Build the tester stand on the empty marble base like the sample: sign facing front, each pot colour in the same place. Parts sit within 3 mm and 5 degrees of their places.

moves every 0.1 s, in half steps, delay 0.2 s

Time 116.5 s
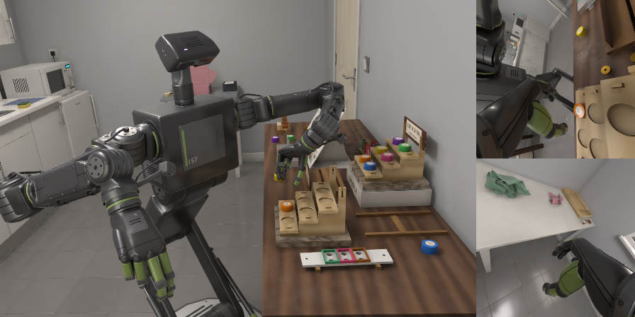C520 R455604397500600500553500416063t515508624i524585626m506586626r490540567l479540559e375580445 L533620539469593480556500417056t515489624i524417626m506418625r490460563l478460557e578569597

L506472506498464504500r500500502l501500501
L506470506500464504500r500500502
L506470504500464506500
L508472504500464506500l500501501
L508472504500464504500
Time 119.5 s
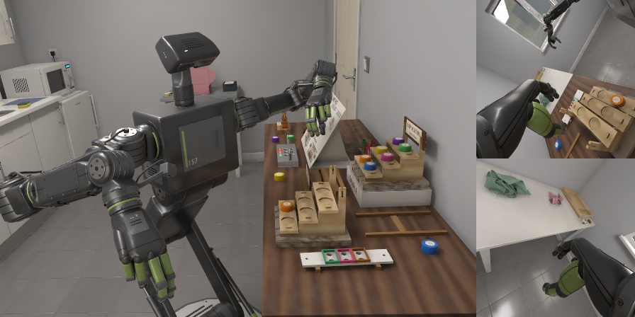C520 R455604397500600500554500416063t515508624i524585626m506586626r490540567l479540559e375580445 L559584543512594468545524586056t515488624i523418626m506418625r490460566l478461560e554579642

L526488501506466508500
L526488503506466508500
L526490503506464508500
L526490503506464508500
L526490501506466508500
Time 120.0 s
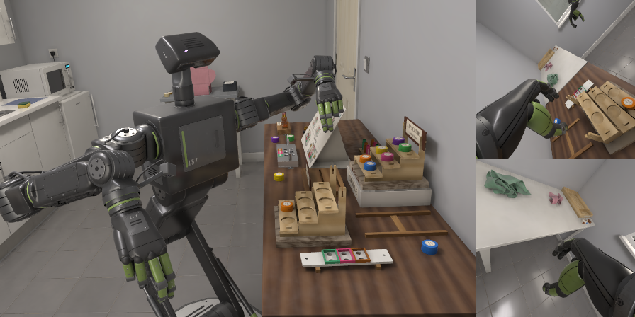C520 R455604397500600500554500416063t515508624i524585626m506586626r490540567l479540559e375580445 L566581544513597477512521597056t515488624i523418626m506418625r490460566l478461560e556578641

L526490501506466508500
L528492503506464508500
L530494503506464508500
L528494503506466508500
L528494501508466510500
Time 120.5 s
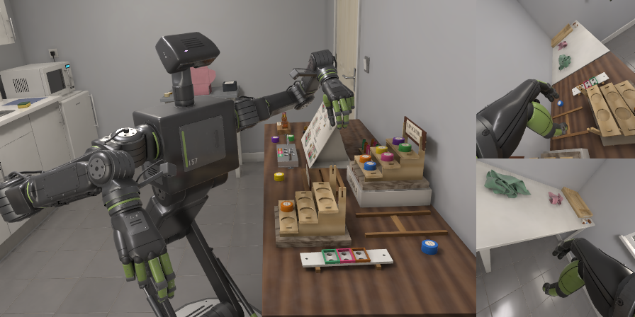C520 R455604397500600500554500416063t515508624i524585626m506586626r490540567l479540559e375580445 L574579544511598486478516596056t515488624i523418626m506418625r490460566l478461560e559576638

L530494501508466510500
L532494503508466510500e516482480
L536494505508466508500e514482478
L542496505508468508500e514486478
L548496505506472508500e514490476
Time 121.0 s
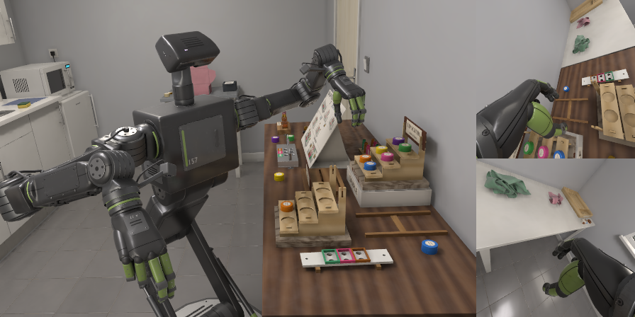C520 R455604397500600500554500416063t515508624i524585626m506586626r490540567l479540559e375579445 L582577545504600495448506585056t515488624i523418626m506418625r490460566l478461560e563572632

L548496505504480506500e508490484
L540498505502488502500
L524496504
hold
hold
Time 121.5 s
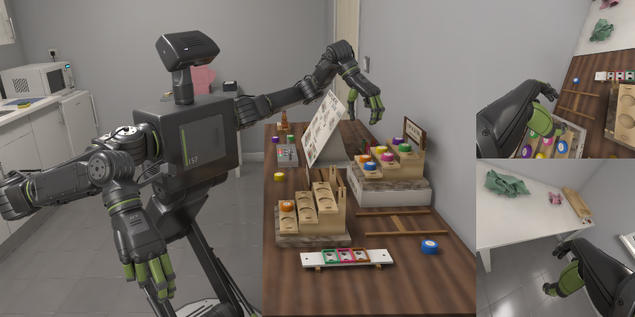C520 R455604397500600500554500416063t515508624i524585626m506586626r490540567l479540559e375579445 L593577546500600499434501575056t515488624i523418626m506418625r490460566l478461560e566570629

hold
hold
hold
R498498500 L498498500
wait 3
B499501504
L498498502 B497504515
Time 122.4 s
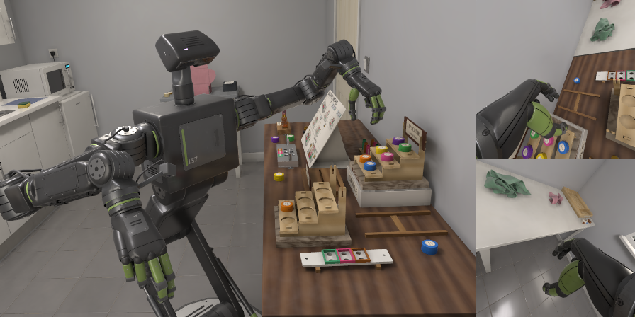C520 R455604397500600500554500416063t515508624i524585626m506586626r490540567l479540559e375579445 L593577546500600499434501575056t515488624i523418626m506418625r490460566l478461560e566570629

R500498502 B494507532
B491511548
B489513558
B488515565
B487515567
